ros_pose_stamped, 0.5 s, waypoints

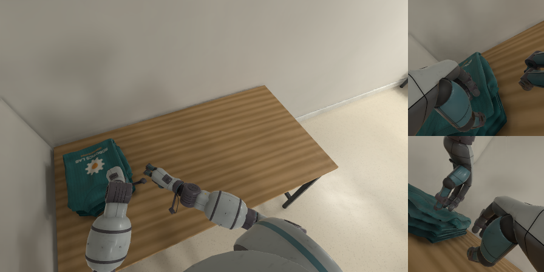R 629 -107 84, 68 22 -70, 66 22 72, 34, tips 21 31 153, 30 85 155, 6 85 154. L 665 24 108, 14 0 -99, -99 -4 -14, 40, tips 21 -28 153, 30 -88 155, 6 -88 155. Base. Camera 107 -27 1080, 47 -37 -81, -58 -81 3
right_pose: {position: {x: 0.6291, y: -0.1073, z: 0.0840}, orientation: {x: 0.539, y: 0.747, z: 0.314, w: 0.232}}
right_gripper: {position: 0.0340}
right_thumb: {thumb_x: 0.0214, thumb_y: 0.0306, thumb_z: 0.1532}
right_index: {index_x: 0.0299, index_y: 0.0851, index_z: 0.1546}
right_middle: {middle_x: 0.0055, middle_y: 0.0848, middle_z: 0.1545}
left_pose: {position: {x: 0.6650, y: 0.0245, z: 0.1080}, orientation: {x: -0.719, y: 0.691, z: -0.050, w: 0.051}}
left_gripper: {position: 0.0399}
left_thumb: {thumb_x: 0.0214, thumb_y: -0.0277, thumb_z: 0.1534}
left_index: {index_x: 0.0298, index_y: -0.0880, index_z: 0.1546}
left_middle: {middle_x: 0.0060, middle_y: -0.0880, middle_z: 0.1546}
base: {forward: 0.0000, left: 0.0000, turn_left: 0.000}

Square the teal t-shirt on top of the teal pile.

right_pose: {position: {x: 0.6284, y: -0.1066, z: 0.0841}, orientation: {x: 0.539, y: 0.747, z: 0.314, w: 0.231}}
right_thumb: {thumb_x: 0.0215, thumb_y: 0.0303, thumb_z: 0.1533}
right_index: {index_x: 0.0299, index_y: 0.0847, index_z: 0.1539}
right_middle: {middle_x: 0.0055, middle_y: 0.0852, middle_z: 0.1539}
left_pose: {position: {x: 0.6706, y: 0.0274, z: 0.1042}, orientation: {x: -0.727, y: 0.681, z: -0.064, w: 0.066}}
left_thumb: {thumb_x: 0.0216, thumb_y: -0.0284, thumb_z: 0.1535}
left_index: {index_x: 0.0297, index_y: -0.0881, index_z: 0.1546}
left_middle: {middle_x: 0.0060, middle_y: -0.0879, middle_z: 0.1547}
base: {forward: 0.0000, left: -0.0001, turn_left: 0.000}
